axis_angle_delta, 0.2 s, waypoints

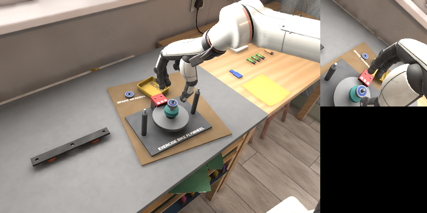R 565 143 169, 0 1 -100, 98 21 0, 57, tips 21 27 177, 34 105 178, 9 106 178, -14 57 93, -31 55 85. Base. Camera 125 488 641, 59 -40 -70, -50 -86 7

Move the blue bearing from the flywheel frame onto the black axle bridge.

position: 0.0 0.0 0.0; rotation: -0.90 0.29 -0.33 0.2; gripper: 5.7; thumb: 0.0 0.0 0.0; index: 0.0 0.0 0.0; middle: 0.0 0.0 0.0; ring: 0.0 0.0 -0.1; little: 0.1 0.0 -0.1
base: 0.0 0.0 0.0
